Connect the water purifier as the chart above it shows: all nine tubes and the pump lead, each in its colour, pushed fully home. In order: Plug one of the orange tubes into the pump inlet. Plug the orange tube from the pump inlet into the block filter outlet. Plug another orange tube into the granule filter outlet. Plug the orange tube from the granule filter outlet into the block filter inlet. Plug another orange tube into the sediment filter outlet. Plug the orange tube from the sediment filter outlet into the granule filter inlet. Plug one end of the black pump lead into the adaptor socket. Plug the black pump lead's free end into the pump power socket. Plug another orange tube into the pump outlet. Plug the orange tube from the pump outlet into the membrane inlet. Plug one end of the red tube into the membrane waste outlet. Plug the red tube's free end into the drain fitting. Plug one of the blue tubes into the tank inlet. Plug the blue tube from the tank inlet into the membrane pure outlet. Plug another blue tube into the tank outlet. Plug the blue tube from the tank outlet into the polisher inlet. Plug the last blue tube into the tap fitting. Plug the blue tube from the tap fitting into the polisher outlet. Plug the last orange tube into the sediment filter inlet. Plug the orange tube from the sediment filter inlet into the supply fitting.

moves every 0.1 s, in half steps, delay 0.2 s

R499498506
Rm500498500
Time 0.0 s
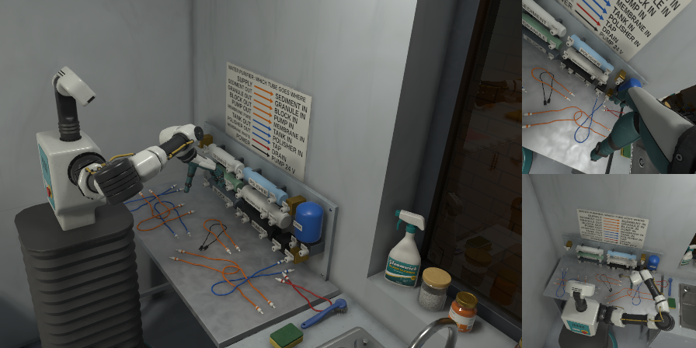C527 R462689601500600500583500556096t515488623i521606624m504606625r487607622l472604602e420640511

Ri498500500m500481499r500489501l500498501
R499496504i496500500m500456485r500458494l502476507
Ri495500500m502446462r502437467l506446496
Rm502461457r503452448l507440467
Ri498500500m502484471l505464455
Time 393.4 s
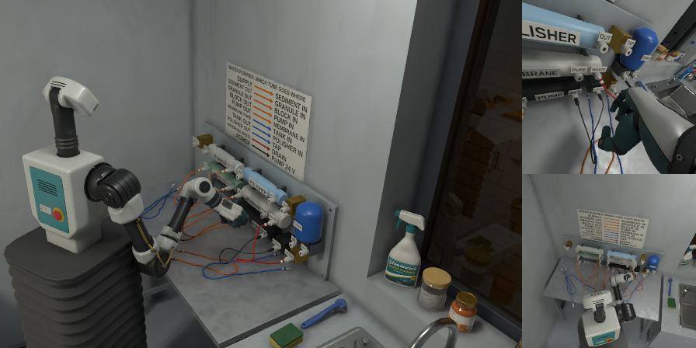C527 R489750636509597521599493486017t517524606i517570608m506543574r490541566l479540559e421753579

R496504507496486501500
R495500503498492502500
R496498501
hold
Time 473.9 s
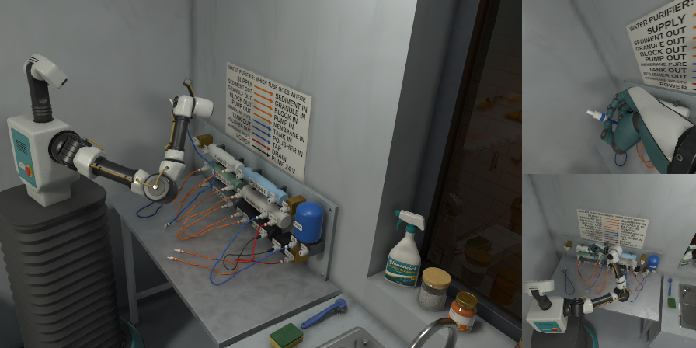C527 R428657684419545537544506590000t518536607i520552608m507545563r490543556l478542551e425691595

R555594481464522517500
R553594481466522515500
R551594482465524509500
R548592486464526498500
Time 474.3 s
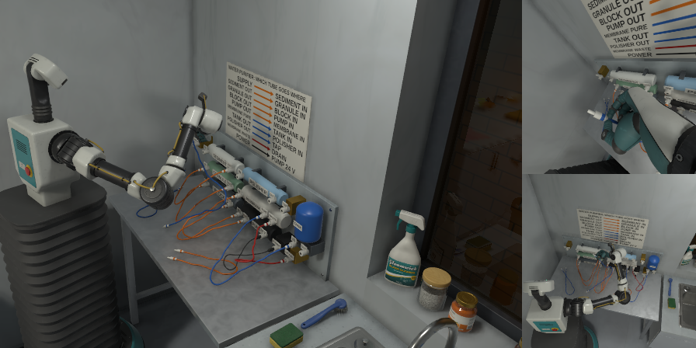C527 R441678680419546537555536576000t517536607i519552608m507545563r490543556l478542551e423694592

R535576489462524479500
R522562493461524463500
R511546496465522453500
R502538498468522448500
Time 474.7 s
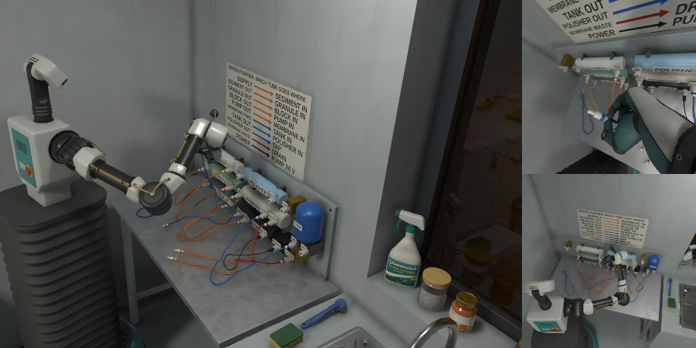C527 R452699676433564537573548549000t517536607i519552608m507545563r490543556l478542551e422700593

R500534500475524447500
R498532502480528449500
R495528503489534457500
R495528505499540465500
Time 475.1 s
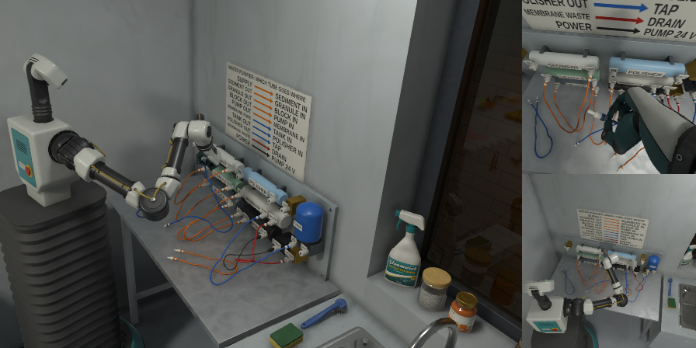C527 R454708675463588531591528529000t517536607i519552608m507545563r490543556l478542551e419710596

R495526503507546475500
R495526503516554481500
R495526505521556488500
R495526505522558493500
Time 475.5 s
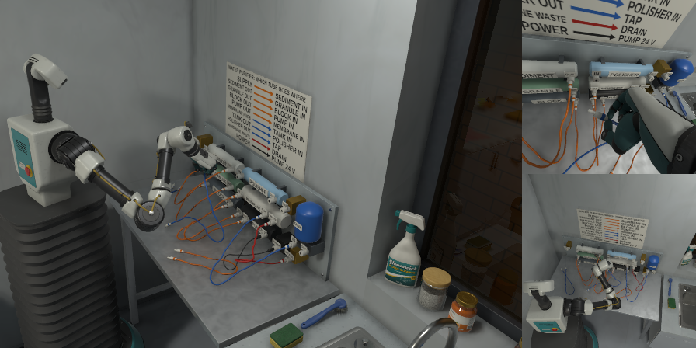C527 R455715675495592539600507498000t517536607i519552608m507545563r490543556l478542551e408730609

R499522506521558496500
R502524509518560500500
R511528515512560501500
R520530521504560501500
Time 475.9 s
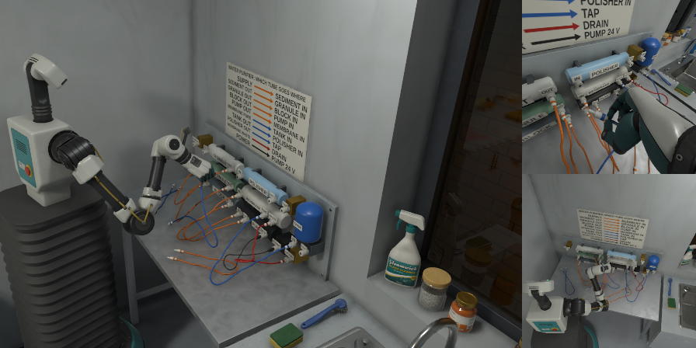C527 R456720676518585550590507457000t517536607i519552608m507545563r490543556l478542551e393744630

R539530535489552504500
R557530547478542507500
R557526547476528507500
R543518536480516506500t501511494i502491494
